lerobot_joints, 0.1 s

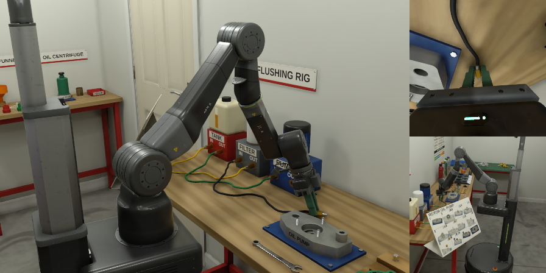R joints -9 54 97 -43 26 100, 596 -27 19, 20 -27 -94, 79 62 -1, 15. Torso joints 514. Base. Camera -200 -978 651, 39 87 -30, 91 -42 -3
{"j1.pos": -9.4, "j2.pos": 54.0, "j3.pos": 96.9, "j4.pos": -42.6, "j5.pos": 26.1, "j6.pos": 99.5, "grip.pos": 14, "t1.pos": 514.2, "forward.pos": 0.0, "left.pos": 0.0, "turn_left.pos": 0.0}

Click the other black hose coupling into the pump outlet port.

{"j1.pos": -11.7, "j2.pos": 48.4, "j3.pos": 98.8, "j4.pos": -38.2, "j5.pos": 26.8, "j6.pos": 89.3, "grip.pos": 0, "t1.pos": 514.2, "forward.pos": -0.2, "left.pos": 0.0, "turn_left.pos": 0.0}
